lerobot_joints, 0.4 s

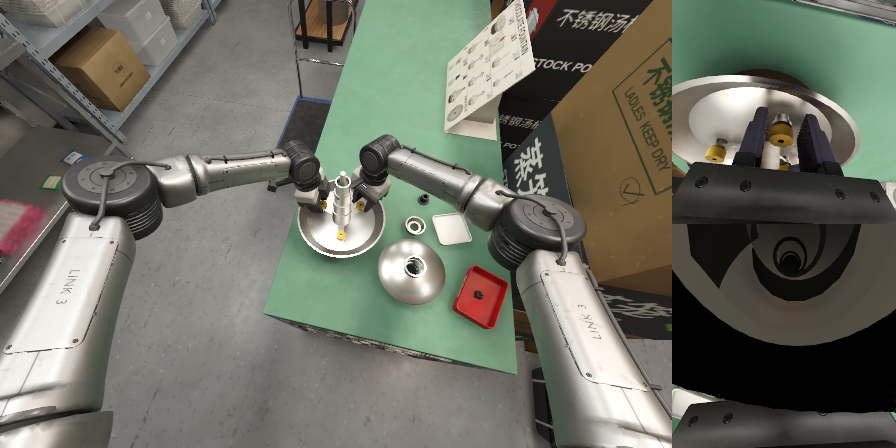R joints 75 14 -95 63 92 -76 -92, 596 -52 90, -15 13 -98, 65 76 0, 33. L joints 83 21 -110 75 98 -59 -48, 584 77 90, -3 -19 -98, 98 -17 0, 34. Torso joints 469. Base. Camera 221 4 717, 43 3 -90, 6 -100 0
{"right_j1.pos": 74.7, "right_j2.pos": 14.1, "right_j3.pos": -95.1, "right_j4.pos": 62.5, "right_j5.pos": 92.2, "right_j6.pos": -75.7, "right_j7.pos": -92.3, "right_grip.pos": 35, "left_j1.pos": 82.7, "left_j2.pos": 20.7, "left_j3.pos": -110.0, "left_j4.pos": 75.2, "left_j5.pos": 97.7, "left_j6.pos": -58.8, "left_j7.pos": -48.1, "left_grip.pos": 36, "t1.pos": 469.2, "forward.pos": 0.0, "left.pos": 0.0, "turn_left.pos": 0.0}

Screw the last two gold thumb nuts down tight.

{"right_j1.pos": 75.6, "right_j2.pos": 8.5, "right_j3.pos": -96.7, "right_j4.pos": 55.7, "right_j5.pos": 91.3, "right_j6.pos": -82.2, "right_j7.pos": -134.0, "right_grip.pos": 35, "left_j1.pos": 85.7, "left_j2.pos": 21.8, "left_j3.pos": -114.6, "left_j4.pos": 83.3, "left_j5.pos": 88.1, "left_j6.pos": -52.8, "left_j7.pos": 4.3, "left_grip.pos": 36, "t1.pos": 468.0, "forward.pos": 0.0, "left.pos": -0.1, "turn_left.pos": 0.0}
